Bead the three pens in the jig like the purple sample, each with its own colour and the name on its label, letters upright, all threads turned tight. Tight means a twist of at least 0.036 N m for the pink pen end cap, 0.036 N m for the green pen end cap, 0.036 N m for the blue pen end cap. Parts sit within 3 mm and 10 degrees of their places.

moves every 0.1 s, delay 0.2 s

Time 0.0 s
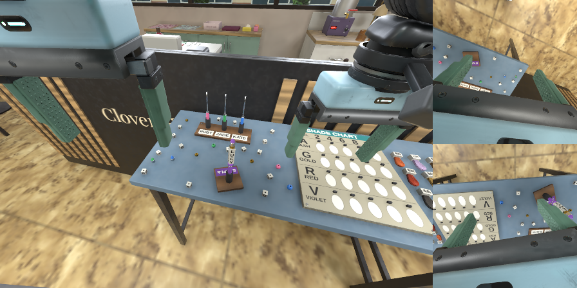C544 R549549294499600500400499507110e619510265 L473533284500600499400500507110e399500278 E504544

hold
B505500500
B518499500
B534498500
B546498500
B549498500
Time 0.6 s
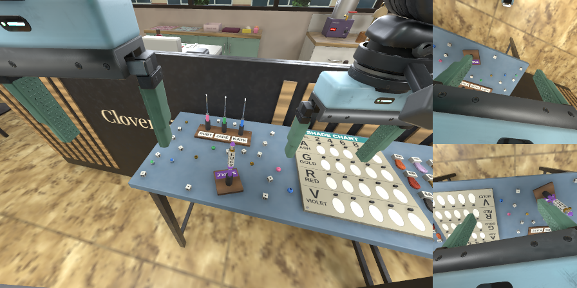C544 R549549294500600501400500507110e619510265 L473533284500600500400500507110e399500277 E504544

B545498500
B534499500
B518500500
B504500494
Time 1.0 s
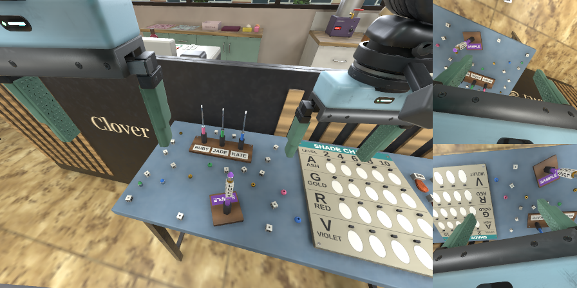C544 R549550294499600500400499507110e619509262 L473533284500600499400500507110e399499275 E504544

B498500481
B498500465
B499500451
B500500440
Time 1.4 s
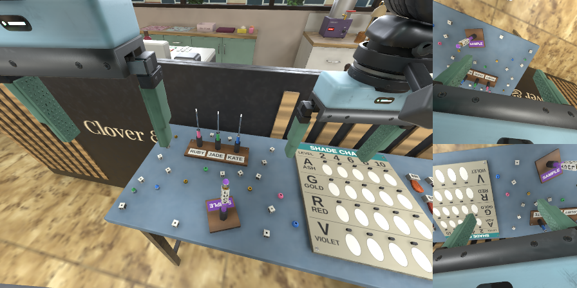C544 R549549294500600500400500507110e618510268 L473533284500600500400500507110e398500277 E504544

B501500435
B501500437
B500500443
B500500454
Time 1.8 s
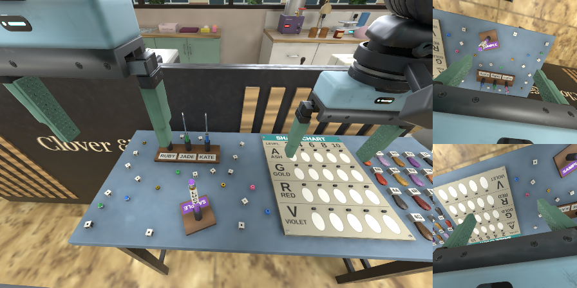C544 R549549294499600500400499507110e617510268 L473533284500600499400500507110e397500275 E504544

B500500469
B500500486
hold
hold
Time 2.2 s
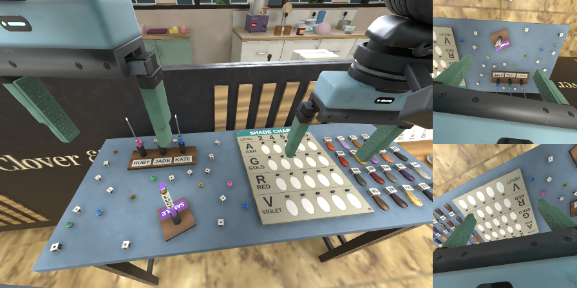C544 R549549294499600500400499507110e619510265 L473533284500600499400500507110e399500277 E504544

hold
hold
hold
R500495500e500509507 L500495499e504508510
R499486499501500500500e498515513 L500487499501500500500e509514520
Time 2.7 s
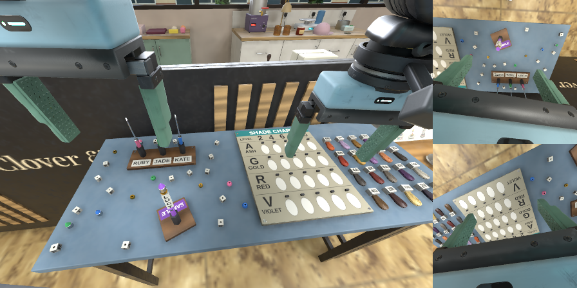C544 R549549294499600500400499507110e619510265 L473533284500600499400500507110e399500278 E504544

R499479500e496512514 L500479500e513512521
R500474500e493507512 L500474500e515506518
R500475499500500500500e493500508 L500475499e511496509
R500479499e495496504 L500480499501500500500e504487501
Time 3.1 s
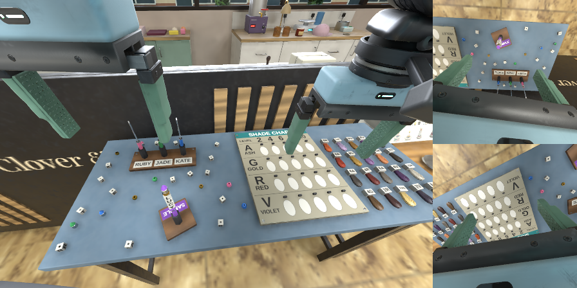C544 R549548295499600501400499507110e618518271 L473531285500600500400500507110e402508285 E504544

R500481499e494494502 L500481499e501482496
R500479500e494492501 L500479499500500500500e499478494
R500483501e494492499 L500483501e499481493
R500492501499500500500e497491495 L500491503499500500500e497485493
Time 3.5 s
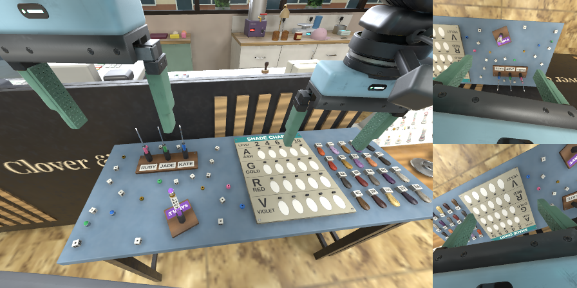C544 R550548300499600501400499507110e616528278 L474532290500600502400500507110e406514292 E504544

R500500502499500500500 L500498503498500500500
L500502502
R500503500
L500497499
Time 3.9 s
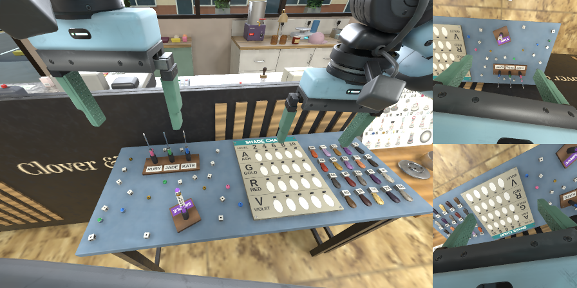C544 R550553307499600501400499507110e615534283 L474537297500600500400500507110e405517295 E504544

hold
E502500
E518503
E544507
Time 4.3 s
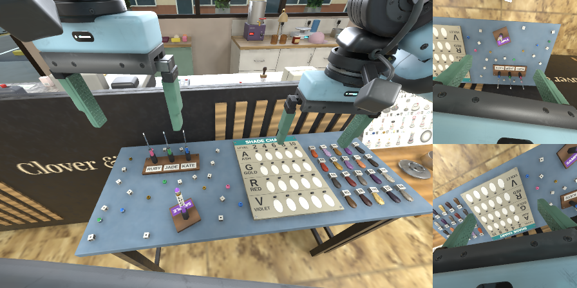C544 R550553306499600500400499507110e615534283 L474537296500600499400500507110e405517295 E504544

E565510
R500499500 E568511
E549508
hold
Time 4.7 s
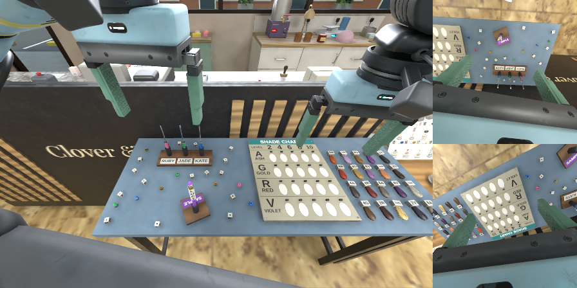C545 R561553299500600500402499522110e621534266 L484536300500600499402500521110e416517309 E513546

hold
hold
hold
hold
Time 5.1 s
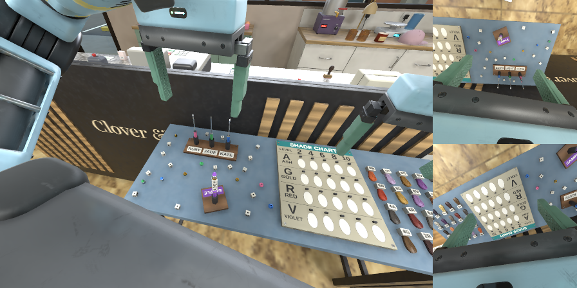C547 R572552288500600500407499538110e626533246 L497535303500600499407500537110e431516323 E522547

hold
R511500496e507495488 L508510503500500501480e501496499
R523500491500500499500e514491475 L517521506500500501460e502491498
R535500485e519487462 L523532506e503491498
R542500482e520485454 L526540508500500500460e506494498
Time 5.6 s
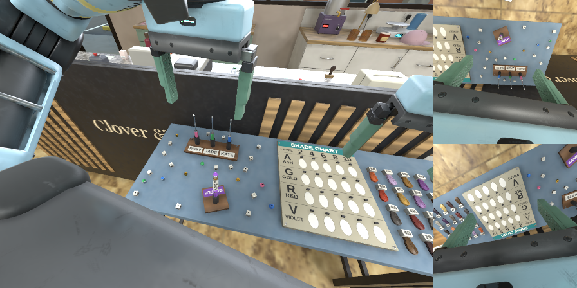C547 R576552287500600500408500538110e628532244 L499539304499600499407499537101e432516323 E522547

R541500483e517487455 L526545509500500500472e512506503
R535499486e511489462 L525544509501500499467e516515507
R526500489e507492472 L524546509e518521508
R517499493e503493481 L524544509e520522507
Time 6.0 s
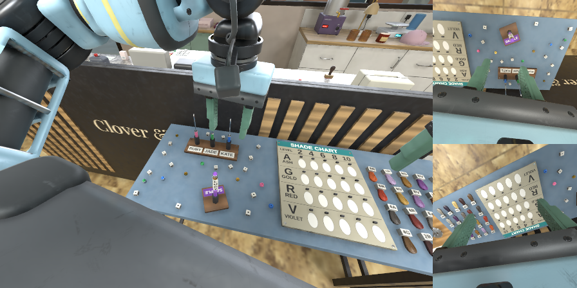C547 R594553279500600501408500538110e637526222 L511559308499600500407499537037e437517324 E522547

R509499497 L525545508e521522506
L525546508e523521504
L524546508
L523545508
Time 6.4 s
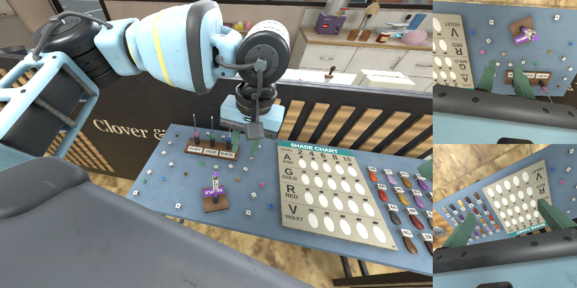C547 R599552277500600501408500538110e638524217 L522580312499600500407499538032e447526327 E522547

L523546508
L523545508
L523546508
L522546508500500500500
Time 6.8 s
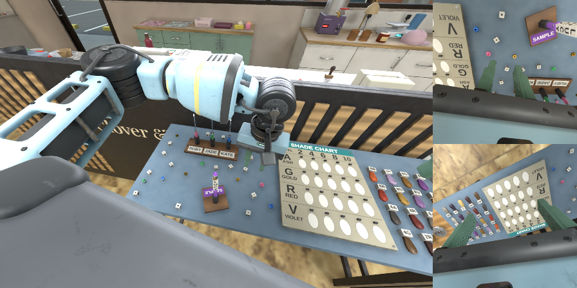C547 R599552278500600501408500538110e638524217 L531598315499600500407499538032e454535327 E522547

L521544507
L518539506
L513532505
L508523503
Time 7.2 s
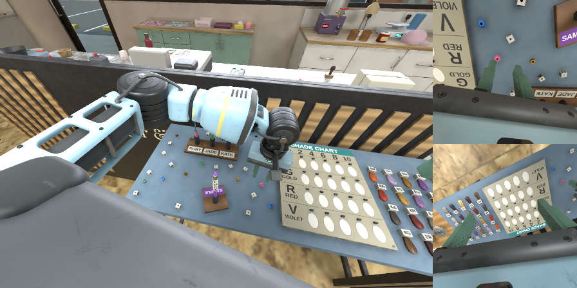C547 R599552278500600501408500538110e638524217 L541617318499600499407499538032e464547325 E522547

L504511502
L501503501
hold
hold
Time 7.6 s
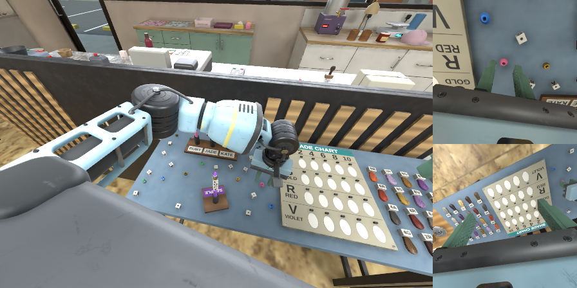C547 R599552278500600501408500538110e638524217 L544626319499600500407499538032e469553323 E522547

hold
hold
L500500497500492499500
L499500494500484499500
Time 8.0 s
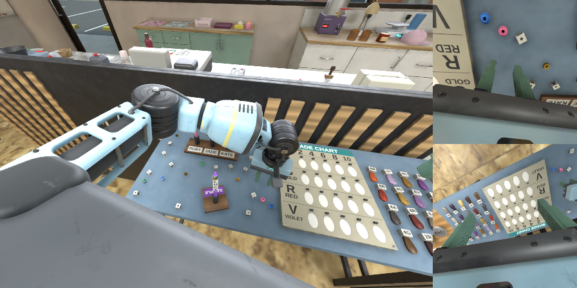C547 R599552278500600501408500538110e638524217 L544626319499600500407499538032e469553323 E522547

L499500493500481500500
L499499493500481500500e501497500
L499500493500481500500
L499500494500481500500
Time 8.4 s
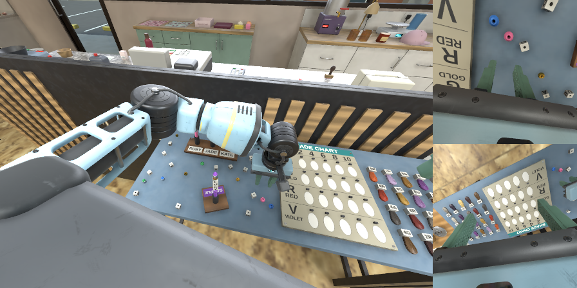C547 R599552278500600501408500538110e638524217 L544626317500600500401500515032e468553324 E522547

L499500493500482500500
L499499493500482500500
L499500493500481500500
L499500493500481500500
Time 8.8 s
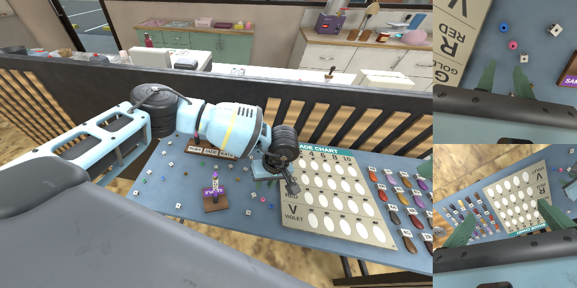C547 R599553278500600501408500538110e638524217 L543626314500600500401500487032e468553324 E522547

L499500493500481500500
L499500493500481500500
L500500493500481500500
L500499493500482500500
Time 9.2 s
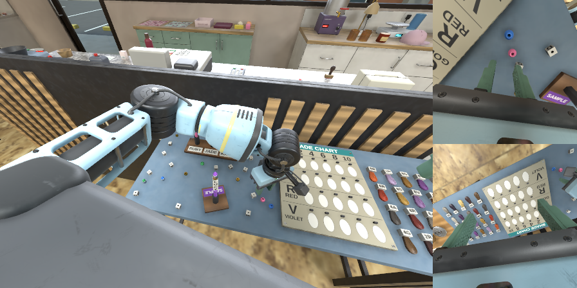C547 R599552278500600501408500538110e638524217 L543626311500600500409500458032e468553324 E522547

L499499493500481500500
L499500494500481500500
L499500494500482500500
L499500493500483500500
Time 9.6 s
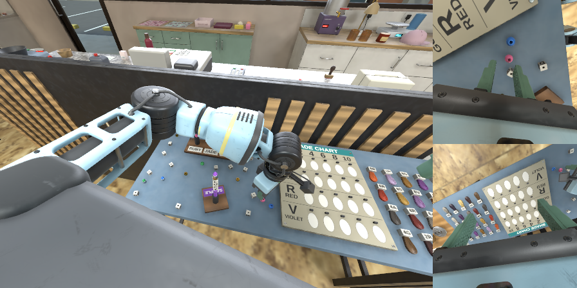C547 R599552278500600501408500538110e638524217 L543625307500600500427500431032e468554323 E522547

L499500496500489500500
hold
L500500500
hold
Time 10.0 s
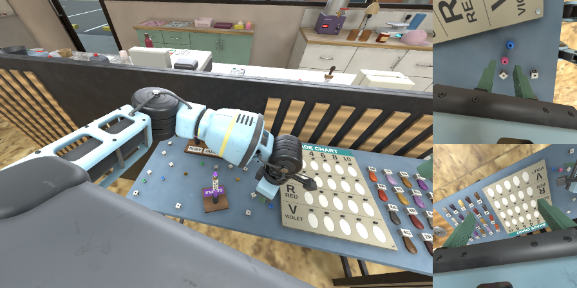C547 R599552278500600501408500538110e638524217 L542625306499600500439500420032e468555323 E522547

L500501500
L500509500
L500516500
L500517500
L500514500500500500480
hold
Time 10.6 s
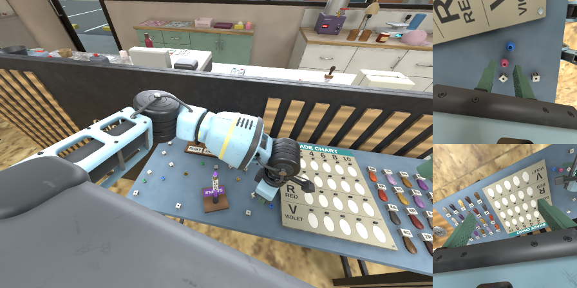C547 R599552278500600501408500538110e638524217 L542630305499600500439500421032e469558323 E522547

hold
hold
hold
L497486504
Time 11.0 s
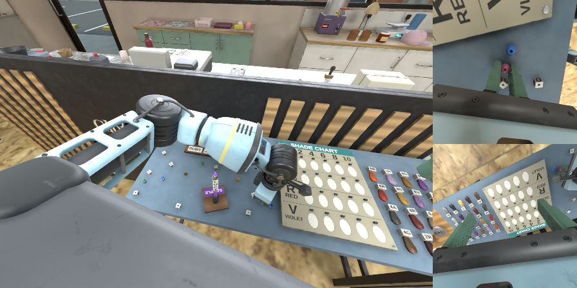C547 R599552278500600501408500538110e638524217 L542633305499600500439500421015e469559322 E522547

L493472509500502500500
L485464517499504499500e480475510
L477464524499506500500
L472465529500507500500
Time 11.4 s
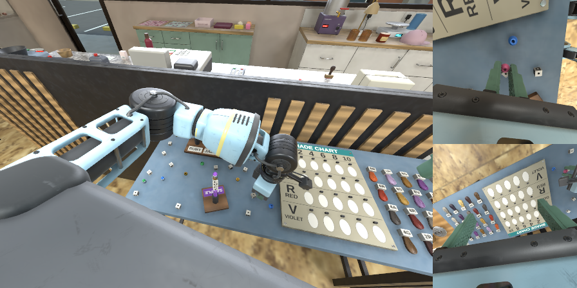C547 R599552278500600501408500538110e638524217 L540625308500600500438500422015e467555324 E522547

L470467531500507500500
L469470532500506501500
L470472533500506501500
L469474534500507500500
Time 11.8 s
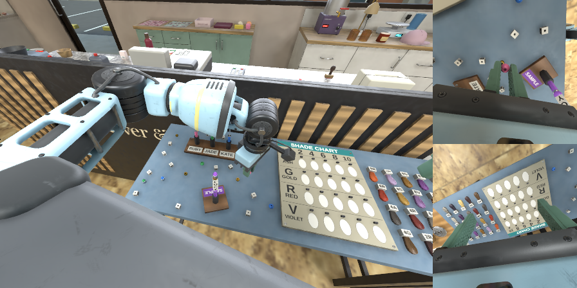C547 R599552278500600501408500538110e638524217 L526608323500600500429500429015e449543328 E522547

L468474535500507500500
L467476535500506500500
L467477536500506500500
L467480536500506501500
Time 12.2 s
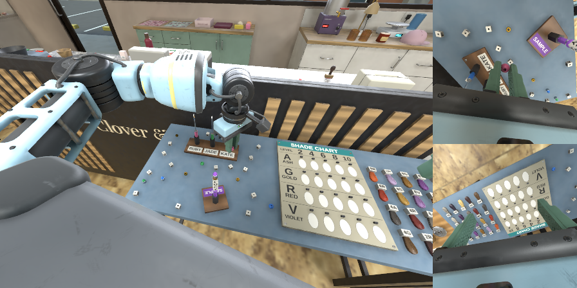C547 R599552278500600501408500538110e638524217 L513597336500600499423500436015e438539328 E522547

L466482537500506501500
L465484538500507500500e479492495
L465486538501507500500
L467491535501506500500
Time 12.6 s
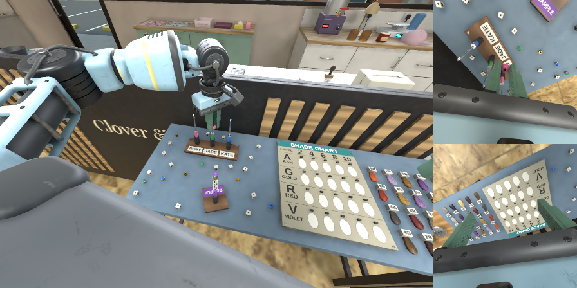C547 R599552278500600501408500538110e638524217 L498589353500600499417499444015e427536327 E522547

L470496532500505501500
R500500500 L477499525500504500500
L485501517
L492502509
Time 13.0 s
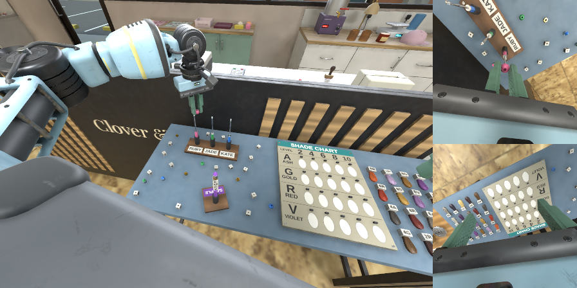C547 R599553278500600501408500538110e638524217 L485585368500600499413500451015e420535325 E522547

hold
hold
hold
L500501499
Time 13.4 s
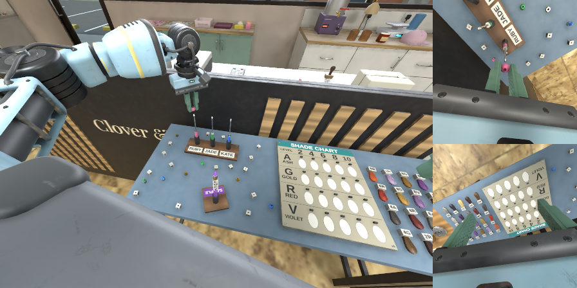C547 R599553278500600501408500538110e638524217 L482586371500600499412500452015e419536325 E522547

L500503499
L500505499
L501506499
L501505499
L500505500
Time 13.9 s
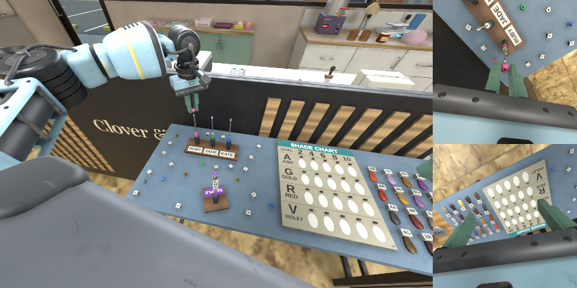C547 R599553278500600501408500538110e638524217 L482588370500600499412500452015e419536325 E522547

L500506500
L500506500
hold
L500501500
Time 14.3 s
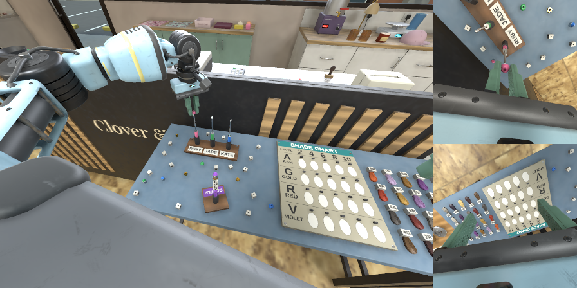C547 R599553278500600501408500538110e638524217 L482590370500600499412500452015e419537325 E522547

hold
hold
L500512500500500501500
L500525500
L500534500
